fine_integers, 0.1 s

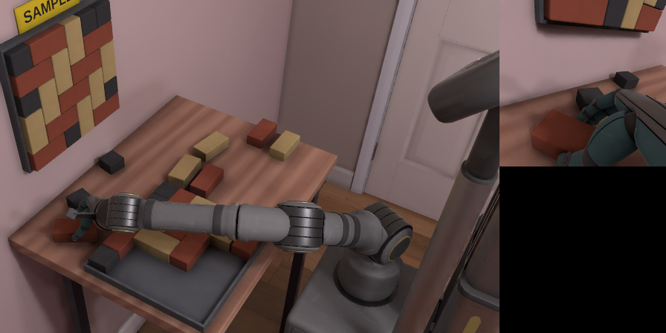R 626 294 27, 48 30 -83, 55 -84 1, 42, tips 13 12 105, 18 66 105, 3 66 106. Base. Camera -24 886 940, 31 -69 -66, -88 -47 7
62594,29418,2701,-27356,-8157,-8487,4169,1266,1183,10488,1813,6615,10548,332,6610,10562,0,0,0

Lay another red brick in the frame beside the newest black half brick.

62574,29485,2821,-27352,-8159,-8478,2417,1484,3745,9891,1712,5043,10253,334,5768,10367,14,3,2
